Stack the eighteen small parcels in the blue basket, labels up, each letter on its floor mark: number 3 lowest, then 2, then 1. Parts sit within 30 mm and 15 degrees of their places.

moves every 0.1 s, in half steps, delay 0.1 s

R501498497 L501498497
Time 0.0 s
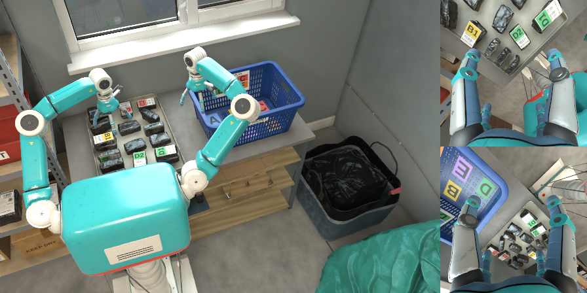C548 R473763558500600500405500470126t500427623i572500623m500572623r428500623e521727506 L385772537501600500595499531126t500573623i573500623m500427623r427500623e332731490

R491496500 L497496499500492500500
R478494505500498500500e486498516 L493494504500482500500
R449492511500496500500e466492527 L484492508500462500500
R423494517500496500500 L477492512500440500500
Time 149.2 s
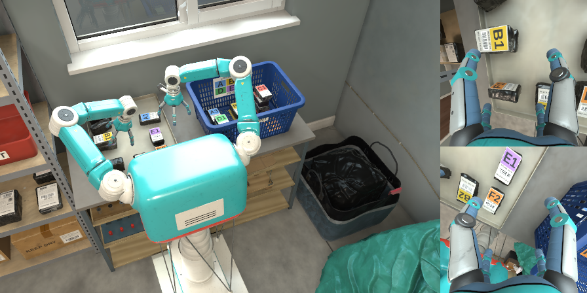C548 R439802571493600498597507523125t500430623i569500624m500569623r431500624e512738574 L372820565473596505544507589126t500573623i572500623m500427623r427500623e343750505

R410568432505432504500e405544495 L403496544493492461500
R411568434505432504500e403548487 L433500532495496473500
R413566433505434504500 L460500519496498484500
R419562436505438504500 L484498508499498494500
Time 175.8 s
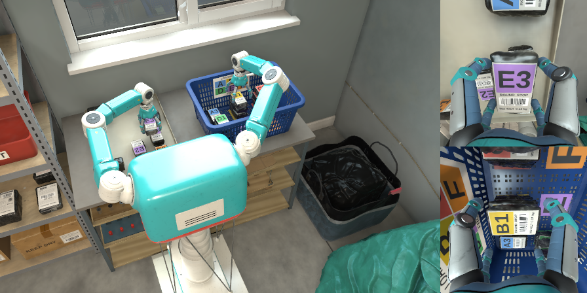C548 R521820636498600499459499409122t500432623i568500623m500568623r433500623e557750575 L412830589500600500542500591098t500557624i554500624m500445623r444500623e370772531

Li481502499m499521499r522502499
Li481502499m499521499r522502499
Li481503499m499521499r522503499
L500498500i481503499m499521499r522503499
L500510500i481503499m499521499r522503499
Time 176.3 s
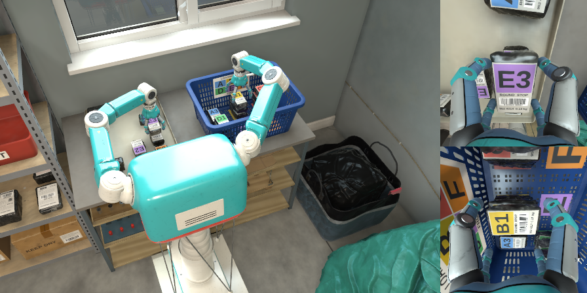C548 R521820636498600499459499409122t500432623i568500623m500568623r433500623e557750575 L414831589501600501538499592098t500557624i554500624m500445623r444500623e370773531

L498526501499500503500i481503499m498521499r522503499
L497538499i481503499m498521499r522503499
L499540498498502501500i481503499m498521499r522503499
L499530498i481503499m498521499r522503499
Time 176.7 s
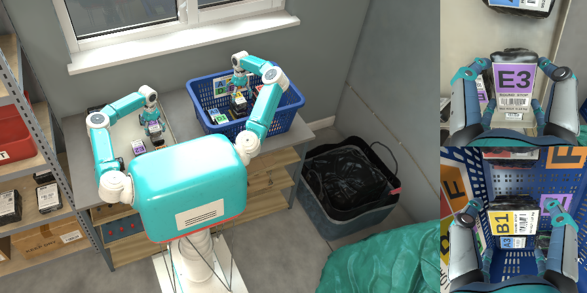C548 R521820636498600499459499409122t500432623i568500623m500568623r433500623e557750575 L413838590499600500539500592098t500557624i554500624m500445623r444500623e371777532

L500514500i481504499m498521499r522504499
Li481504499m498521499r522504499
Li481504499m498521499r522504499
Li481504499m498521499r522504499
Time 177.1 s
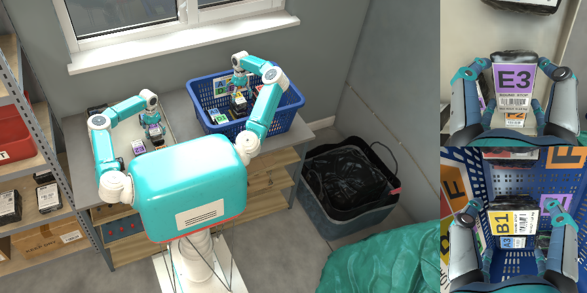C548 R521820636498600499459499409122t500432623i568500623m500568623r433500623e557750575 L413841590499600500539500592098t500557624i554500624m500445623r444500623e371778532

Li481504499m498520499r522504499
R498496496t500496500i504500500m500504500r496500500 L501500497t500492500i485503500m498515500r517503500
R487488493t500495500i505500500m500505500r495500500 L501498497t500497500i495501500m499505500r506501500
R470476486 Lt500501500i501500500m500499500r499500500
R445458477 Lt500502500i502500500m500498500r498500500
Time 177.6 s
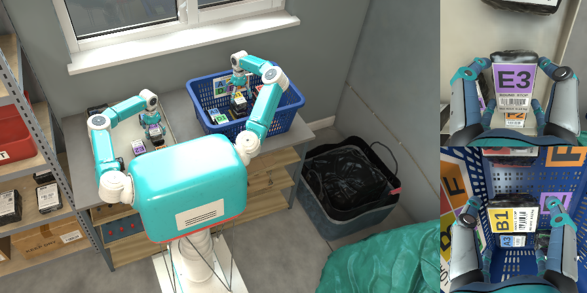C548 R518818635498600499459499409126t500427623i572500623m500572623r428500623e557749575 L413841590499600500539500592100t500558624i556500623m500444623r443500623e371778532

R423444466 L501494497t500503500i503500500m500497500r497500500
R409434459 L499486498t500504500i504500500m500496500r496500500
R400430455 L499476498t500509500i511500500m500489500r489500500
R396432453500498500500e444458496 L495456491
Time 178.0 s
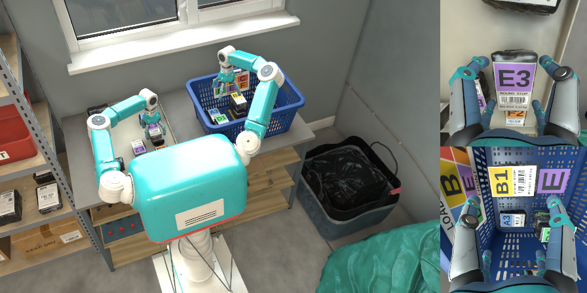C548 R499805627499600500459499409126t500427623i573500623m500573623r427500623e549742574 L413839590499600500539501592111t500563624i561500624m500439624r438500623e371777532

R395438453 L489440479r494500500
R391450451 L474428459m500498500r499500500
R388464450 L461428439t500500499r501500500
R384480450 L449432423
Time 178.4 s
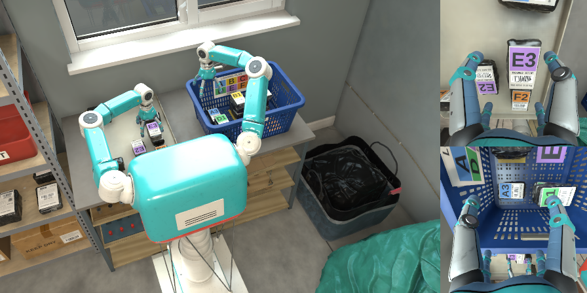C548 R475795616499600499460499409126t500427623i573500623m500573623r427500623e534735574 L408825582499600500539500592123t500568624i568500623m500432623r432500623e361768526

R380490447502498499500 L442440411500500500500
R380500447 L438446404
R385512447e405502491 L437454400
R391530451e407512490 L436460398
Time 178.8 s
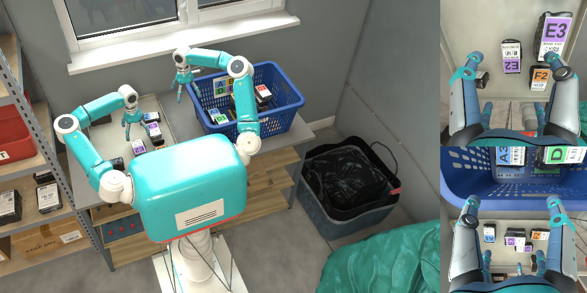C548 R449795605500600500460500408126t500427623i573500623m500573623r427500623e514734573 L394813562500600500539500592122t500568623i568500623m500432623r432500623e343761510

R395546455 L436468398e434476404
R401564457 L439478405e445478403
R406572459500498500500 L448486417e456488410
R413572462 L461492439
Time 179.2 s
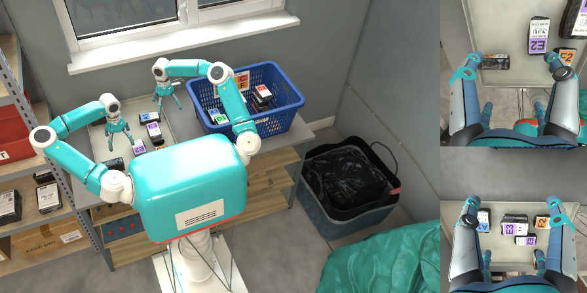C548 R427809596500600500461500408126t500427623i573500623m500573623r427500623e494742570 L381809541500600500539500592122t500568623i568500623m500432623r432500623e330757489

R422564466 L475496461
R444546475 L488498481
R467528484
R485512492 L502496499
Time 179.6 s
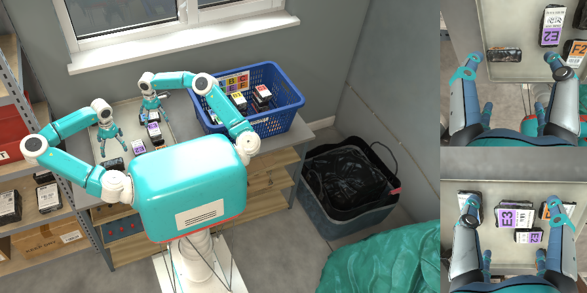C548 R414820590500600500461500408126t500427623i573500623m500573623r427500623e481752567 L377809536500600500539500592122t500568623i568500623m500432623r432500623e328757483

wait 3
R501496497
hold
L502498499
hold
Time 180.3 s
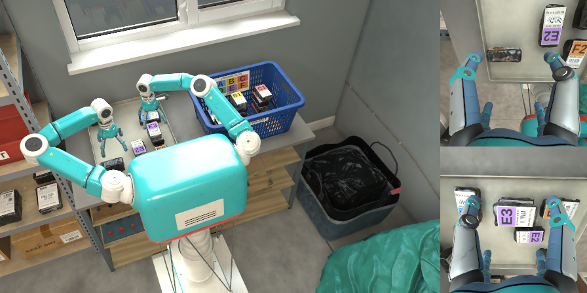C548 R413820590500600500461500408126t500427623i573500623m500573623r427500623e481752567 L378808536500600500539500592122t500568623i568500623m500432623r432500623e328757484

L501498497
L501498497
hold
R502500499
R501512497
R498528496
R496550493503502501500
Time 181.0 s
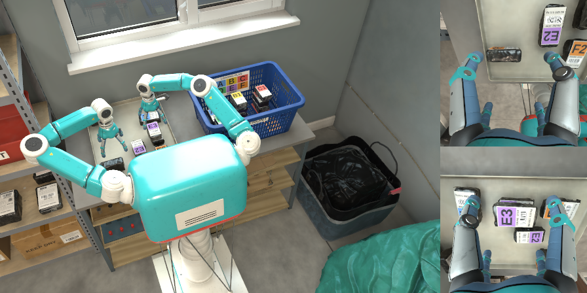C548 R413823590500600500461500408126t500427623i573500623m500573623r427500623e480754567 L378809536500600500539500592122t500568623i568500623m500432623r432500623e328757484

R498566492503504501500
R499566494500504500500
R500556496
R499538498
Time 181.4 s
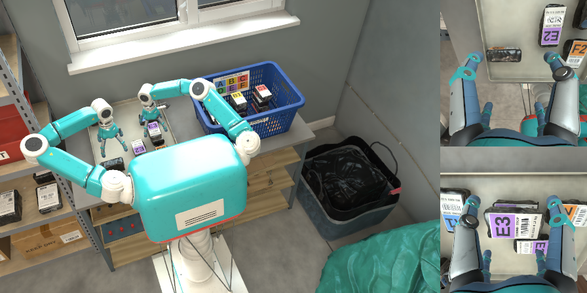C548 R413836588500600500459500409126t500427623i573500623m500573623r427500623e479761568 L378809536500600500539500592122t500568623i568500623m500432623r432500623e328757484

R502522499
R502508499
hold
hold
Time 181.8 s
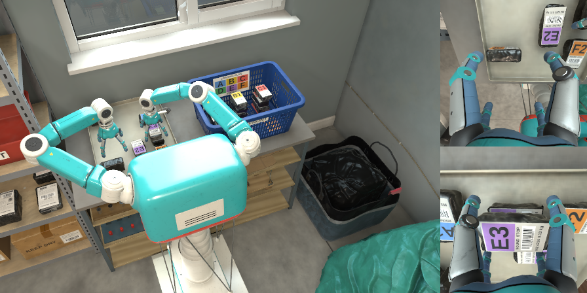C548 R413841588500600500459500409126t500427623i573500623m500573623r427500623e478762569 L378809536500600500539500592122t500568623i568500623m500432623r432500623e328757484

R499498498t500504500i496500500m500495500r504500500
Rt500512500i488500500m500487500r512500500
Rr512500500
Rt500510499i490500499m500489499r511500499
Rt500507500i490500500m500489500r511500500
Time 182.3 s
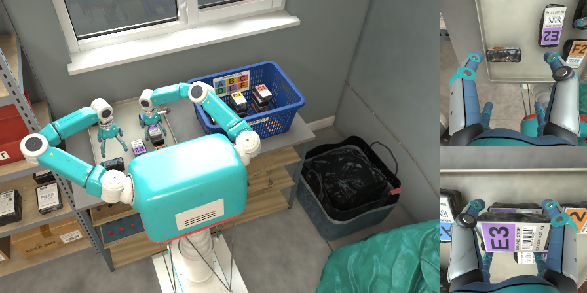C548 R413841588500600500459500409110t500438624i561500624m500561623r439500623e478763569 L378809536500600500539500592122t500568623i568500623m500432623r432500623e328757484

Rt500506500i490500500m500495500r505500500
Ri501500500m500499500r501500500
Rt500499501i492500501m500491501r509500501
R502492499t500504501i483500500m500481500r518500500
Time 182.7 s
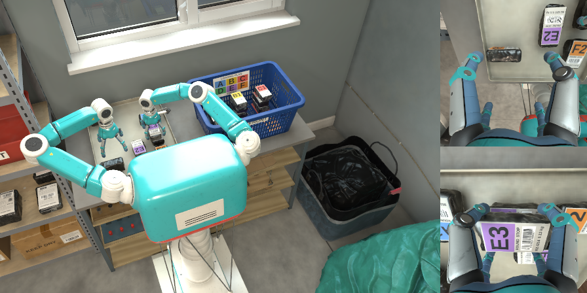C548 R413841588500600500459500409101t500443623i558500623m500557623r443500623e478763569 L378809536500600500539500592122t500568623i568500623m500432623r432500623e328757484

R502484499t500510502i475500500m500475499r525500499
R506464499t500512501i477500499m500478499r521500499
R512446498
R530428502
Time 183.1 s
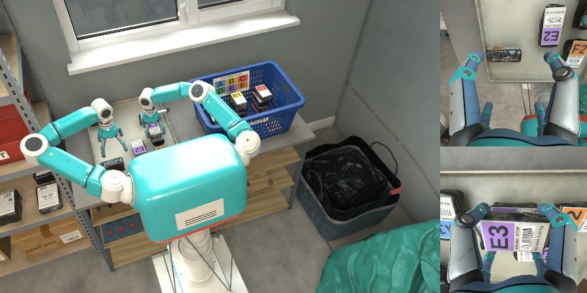C548 R413837589500600500459500409099t500442624i556500623m500554623r447500623e480758569 L378809536500600500539500592122t500568623i568500623m500432623r432500623e328757484

R549416504
R569410507
R582408507
R590406507
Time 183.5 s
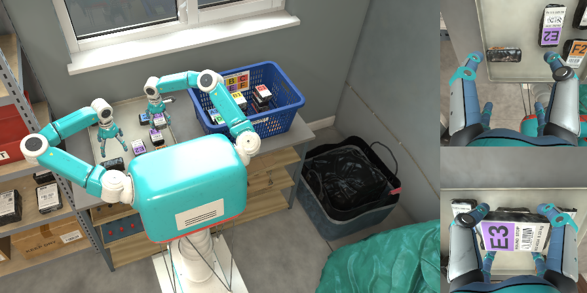C548 R425819590500600501459500409098t500442624i556500623m500554623r447500623e495743571 L378809536500600500539500592122t500568623i568500623m500432623r432500623e328757484

R591406509e589434494
R591408509i477499500m501478499r520499499
R592412508i477499500m501478499r520499499
R600428511i477499499m501478499r520499499
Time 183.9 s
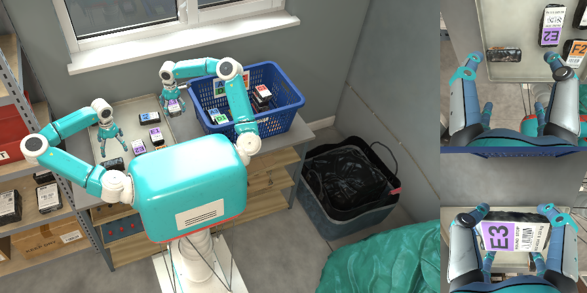C548 R445799592500600501459500409098t500442624i556500623m500554623r447500623e516730569 L378809536500600500539500592122t500568623i568500623m500432623r432500623e328757484

R608446512i477498499m501478499r520499499
R616468514i477498499m501478499r520498499
R622486513i477498499m501478499r520498499
R622506513i477498499m502478499r520498499e604510484
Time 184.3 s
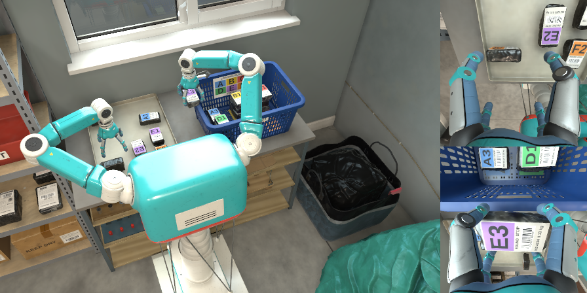C548 R469790596500600501459501409098t500442624i556500623m500554623r447500623e539728567 L378809536500600500539500592122t500568623i568500623m500432623r432500623e328757484

R619522512i477498499m502478499r520498499e599518482
R615540512i477498499m502478499r520498499e594528485
R612554512i477498499m502478499r520498499e589538485
R610562512499500498500i477498499m502478499r520498499e583544482
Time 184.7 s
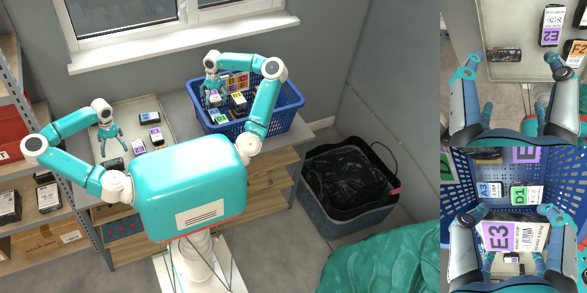C548 R495797599500600501459501409098t500442624i556500623m500554623r447500623e561733563 L378808536500600500539500592122t500568623i568500623m500432623r432500623e328757484

R608564512i477497499m502478499r520497499e577546478
R605564511i477497499m502478499r520497499e576554476
R603566512i477497499m502478499r520497499e570558475
R591576509i477497499m502478499r520497499
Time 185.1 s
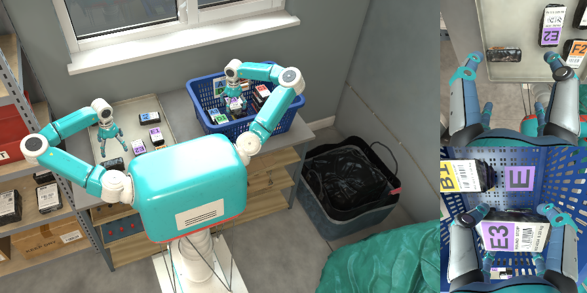C548 R518811602500600500459500409098t500442624i556500623m500554623r447500623e577745558 L378809536500600500539500592122t500568623i568500623m500432623r432500623e328757484

R573584507i477497499m503478499r520497499
R547588505i477497499m503478499r520497499
R529588503i477497499m503479499r520497499
R514568502i477497499m503479499r520497499
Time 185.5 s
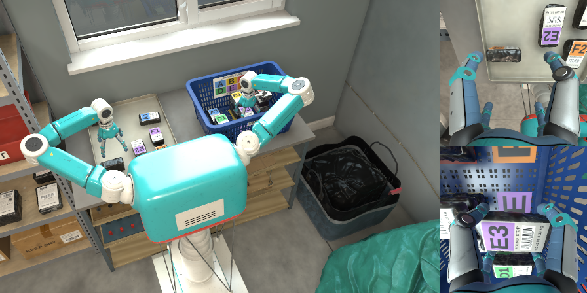C548 R532831603500600500459500409098t500442624i556500623m500554623r447500623e582752557 L378808536500600500539500592122t500568623i568500623m500432623r432500623e328757484

R506542499i477497499m503479499r520497499
R502518499i477496499m503479499r519496499
Ri477496499m503479499r519496499
Ri477496499m503479499r519496499
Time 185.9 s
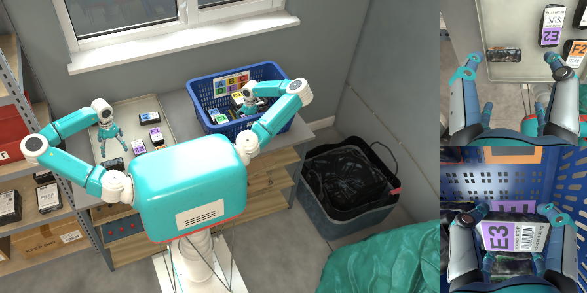C548 R533840604500600500459500409098t500442624i556500623m500554623r447500623e581754559 L378809536500600500539500592122t500568623i568500623m500432623r432500623e328757484

R501496497i476496499m503479499r519496499
R501500497i476496499m503479499r519496499
R499514498500498500500i477496499m503479499r519496499e501512506
R499530498498494501500i477496499m503479499r519496499e501522511
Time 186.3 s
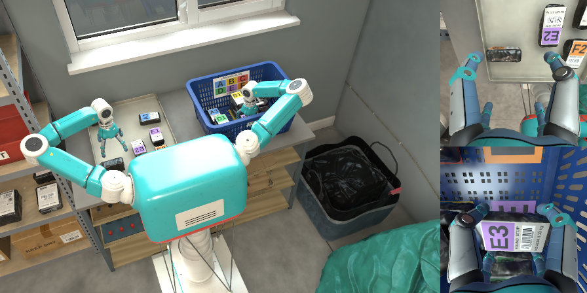C548 R533841604500600500460500409098t500442624i556500623m500554623r447500623e581755559 L378808536500600500539500592122t500568623i568500623m500432623r432500623e328757484

R501542497497494504500i477496499m503479499r519496499e496520513
R499546498499496503500t501511501i476496499m503480499r519496499
R499534498i476496499m503480499r519496499
R499516498500498500500i477496499m503480499r519496499
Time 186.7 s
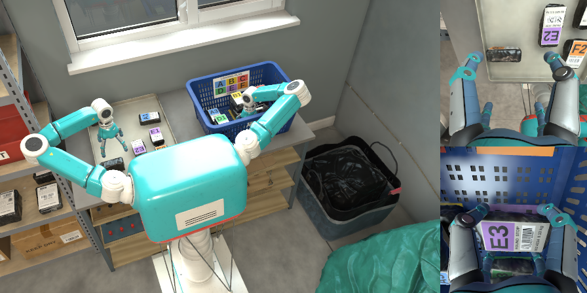C548 R533850603498600499462499407098t500442624i556500623m500554623r447500623e580758562 L378809536500600500539500592122t500568623i568500623m500432623r432500623e328757484

R501506497i476496499m503480499r519496499
Ri477496499m503480499r519496499
Ri477496499m503480499r519496499
Ri477496499m504480499r518496499
Rt501508501i482497500m503485500r514497500 L499496498
Rt500503500i494499500m501495500r505499500 L488492490
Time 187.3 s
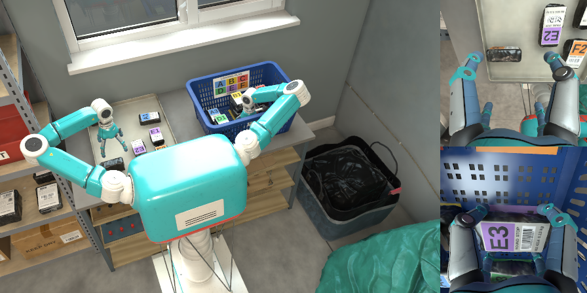C548 R533851603499600500463500407098t500442624i556500623m500554623r447500623e580758563 L378809536500600500539500592122t500568623i568500623m500432623r432500623e328757483

Rt500499500i501500500m500501500r499500500 L471488479
R501502497t500498500i502500500m500502500r498500500 L443486460
R501500497498500501500t500497500i503500500m500503500r497500500 L419486443
R501488497t500496500i504500500m500504500r496500500 L409494434
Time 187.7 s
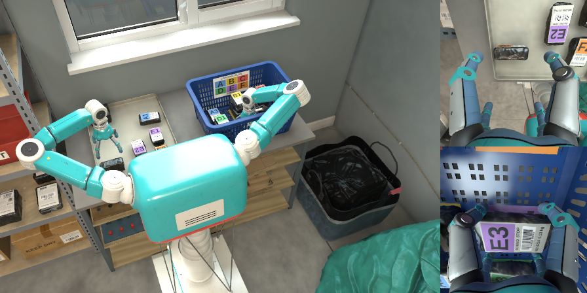C548 R533851603498600499463499407103t500440624i559500623m500556623r444500623e580758563 L368807530500600500539500592122t500568623i568500623m500432623r432500623e324757469

R502470499t500488499i512500500m500514500r485500500 L412504435
R500442500t500490500i513500500m500516500r484500500 L434508451
R499416498500498500500m500512500 L459508469
R497394499t500497500 L481504485
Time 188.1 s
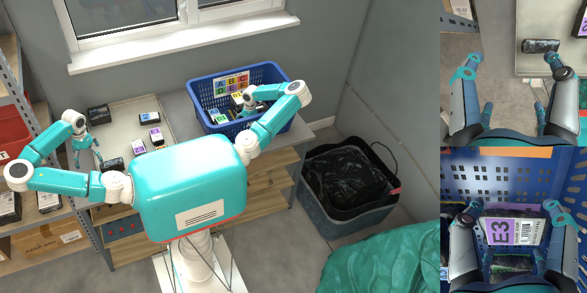C548 R533842603498600499463499407126t500429624i571500623m500571623r429500623e582756559 L352808518500600500539500592122t500568623i568500623m500432623r432500623e324757450

R496380500498496501500
R492374497498494501500 L500498500
R484376495500488500500e501472484
R460392489501474502500
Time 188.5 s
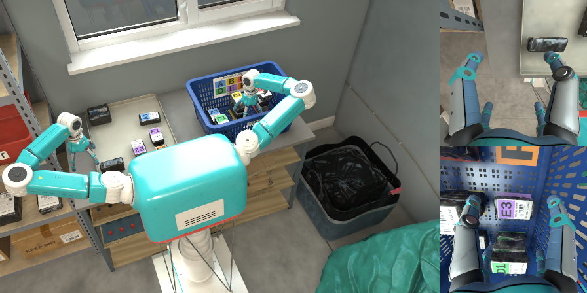C548 R531817603498600499467498406126t500427624i573500623m500573623r427500623e584751554 L350808517500600500539500592122t500568623i568500623m500432623r432500623e324757449

R434412482502458504500
R409438477504442503500
R390456471505428504500
R380466468505422504500
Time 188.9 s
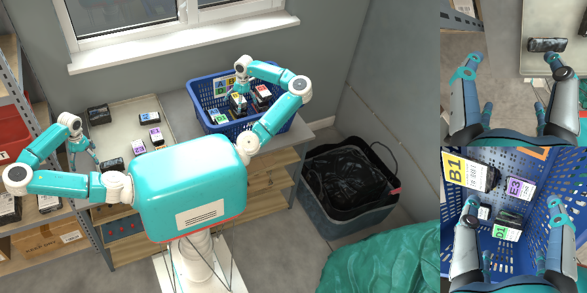C548 R516800599496600500503500400126t500427624i573500623m500573623r427500623e576745559 L350808517500600500539500592122t500568623i568500623m500432623r432500623e324757450

R377472467506420503500e425466542
R374478466506418503500e417466539
R374480466507418505500e411474537
R374484466509418504500e408484536
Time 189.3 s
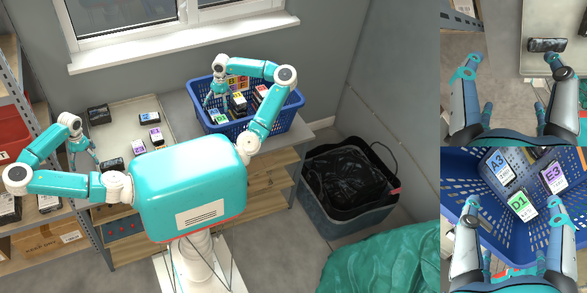C548 R488795592493600501560505420126t500427624i573500623m500573623r427500623e558738568 L350808517500600500539500592122t500568623i568500623m500432623r432500623e324757450

R376488465509418504500e402488533
R376492465511420503500
R377498467511420503500
R381516467510422502500
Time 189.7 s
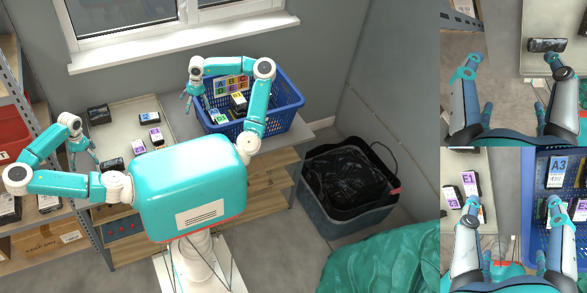C548 R461793585490599503595511470126t500427624i573500623m500573623r427500623e535737574 L350808517500600500539500592122t500568623i568500623m500432623r432500623e324757450

R387536469510426502500
R392552471511430503500e400530512
R395564471513432502500e402536506
R398570472512432501500e400546503
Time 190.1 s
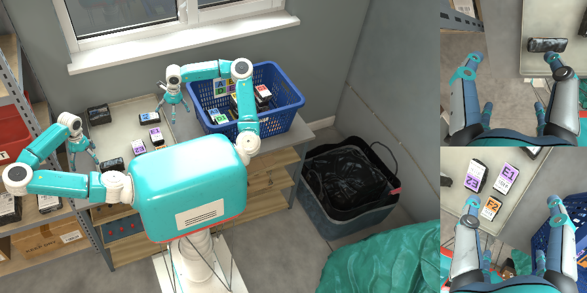C548 R436802578487599504596512526126t500427624i573500623m500573623r427500623e513743577 L350808517500600500539500592122t500568623i568500623m500432623r432500623e324757450

R397570470512432501500
R397572470513434502500
R399572471514434502500
R406566472513438500500
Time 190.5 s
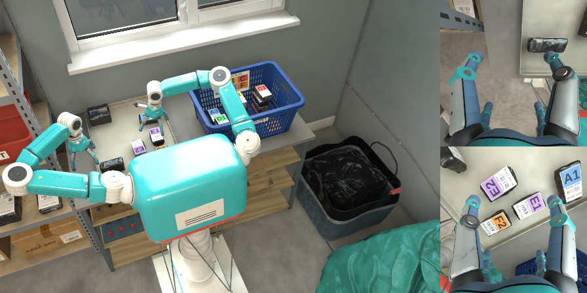C548 R413818572484599505571508570126t500427624i573500623m500573623r427500623e490756575 L350808517500600500539500592122t500568623i568500623m500432623r432500623e324757450

R417558475512446501500
R439542482509460500500
R460526489507474501500
R483510493503486501500
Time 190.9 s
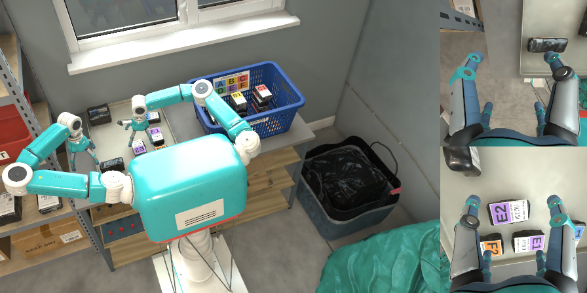C548 R397830567482598506541502591126t500427624i573500623m500573623r427500623e477765568 L350808517500600500539500592122t500568623i568500623m500432623r432500623e324757450

R496500497
hold
hold
R502512499t500505500i495500500m500495500r505500500
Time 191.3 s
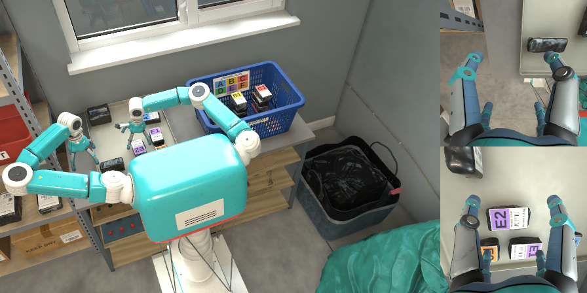C548 R395831567482598506537501593126t500427624i573500623m500573623r427500623e477766568 L350808517500600500539500592122t500568623i568500623m500432623r432500623e324757450

R502530499502498499500
R503554496502494499500i495500500r505500500
R502570495503494501500t500503500i497500500m500497500r503500500
R503568496503494501500t500501500i496500501m500497501r503500501
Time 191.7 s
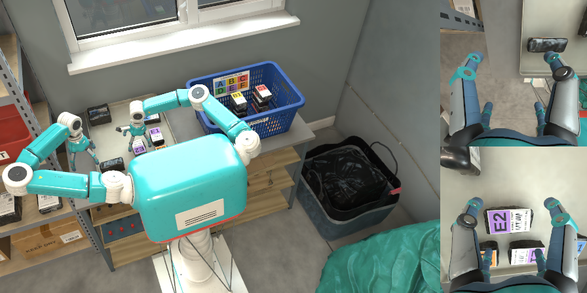C548 R395840567482598507535500594123t500432624i568500623m500568623r432500623e476772569 L350808517500600500539500592122t500568623i568500623m500432623r432500623e324757450

R502556499t500506502i489500503m500489503r511500503
R502540499t500499500i498500500m500499500r502500500
R501524497t500506501i491500501m500491501r509500501
Rt500511501i484500501m500484501r516500501
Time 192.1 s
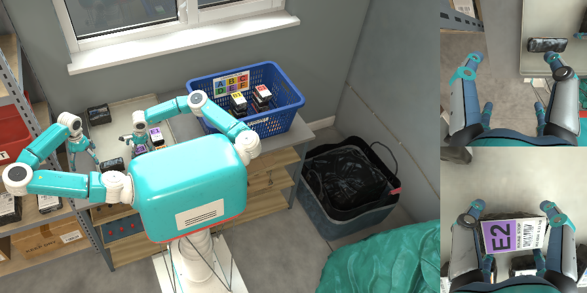C548 R396851566481598507533500594114t500435625i561500625m500562625r439500625e475777568 L350808517500600500539500592122t500568623i568500623m500432623r432500623e324757450

Rt500514501i481500501m500480501r520500501
R498506501t500495498i509500498m500508498r493500499
Rt500491497i512500497m500510497r491500498
Rt500490497i513500497m500511497r490500498
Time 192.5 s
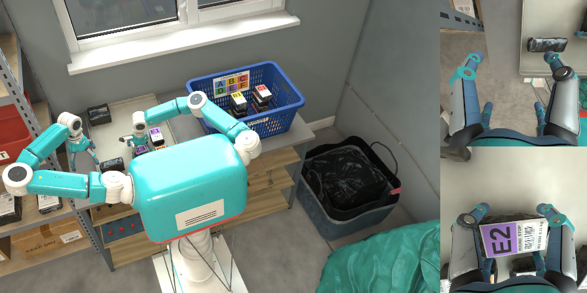C548 R395852566482598507533500594108t500439624i559500625m500560625r440500624e474778568 L350808517500600500539500592122t500568623i568500623m500432623r432500623e324757450

Rt500495499i507500498m500506498r490500498
Rt500500501i501500500m500501500r489500498
Rt500503501i498500501m500498501r492500498
R504504498t500516501i489500501m500489501r507500500
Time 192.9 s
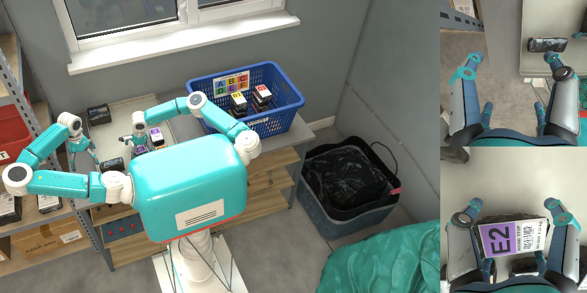C548 R395852567482598507533500594121t500433623i567500623m500567623r436500624e474778568 L350808517500600500539500592122t500568623i568500623m500432623r432500623e324757450

Rt500514500i487500500m500487500r510500499
R502502499i488500500m500488500r511500500
Rt500493500i498500500m500499500r504500501
R500494500t500499501i493500501m500493501r510500502
R500484500t500507501i485500501m500484501r519500502
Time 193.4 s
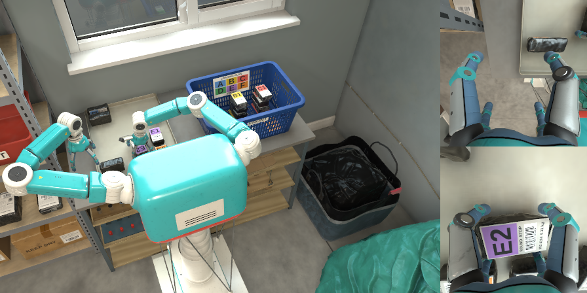C548 R396852566482598507533500594104t500441624i559500623m500558623r439500622e475778568 L350808517500600500539500592122t500568623i568500623m500432623r432500623e324757450

R504462500501504502500t500514501i478500501m500478501r523500501
R514436502498508501500i478500500m500479500
R533416507496520500500t500511501
R555408514491536500500e552428527
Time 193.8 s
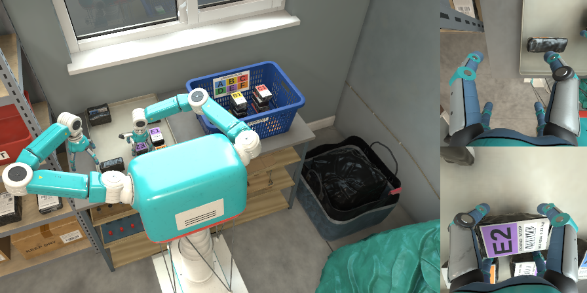C548 R398843567482598507538501593100t500443624i557500623m500556624r443500624e479770571 L350808517500600500539500592122t500568623i568500623m500432623r432500623e324757450

R575406519490550498500
R591408523487560496500i479500500
R598408523487564496500
R601410524488566495500
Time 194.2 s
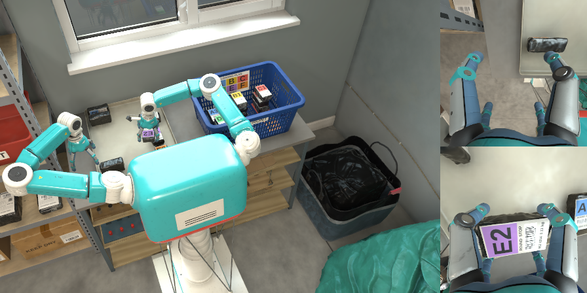C548 R415823572486599505570507571100t500443624i557500623m500556624r443500624e496754577 L350808517500600500539500592122t500568623i568500623m500432623r432500623e324757450

R601412524488566495500
R599412525490566494500
R602412526490568494500
R602414526492568493500e588448483
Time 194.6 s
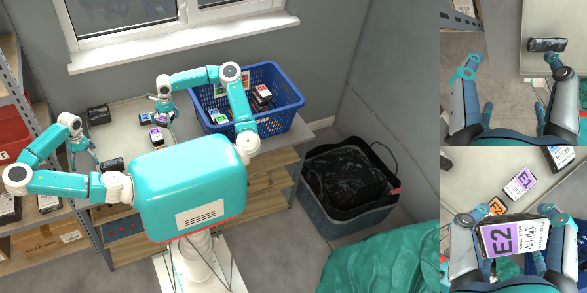C548 R437804578492600503596507528100t500443624i557500623m500556624r443500624e517742577 L350808517500600500539500592122t500568623i568500623m500432623r432500623e324757450

R606426526492570493500
R611442528494576492500
R619464530494580489500
R625486532494584489500m501480500
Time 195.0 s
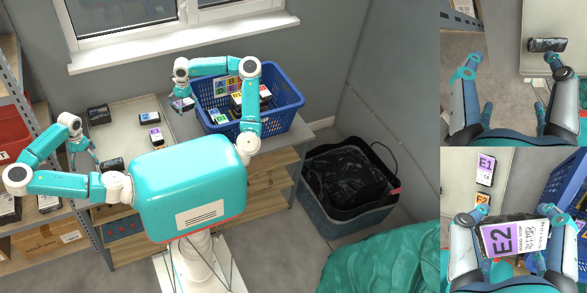C548 R461790584498600500596502472100t500443624i557500623m500556624r443500624e537735573 L350808517500600500539500592122t500568623i568500623m500432623r432500623e324757450

R626504534497586490500m501480500e591498475
R626518534498584488500m502480500e585504474
R620532532500582487500m502480500e578514477
R615548530502578487500m502480500e573524480
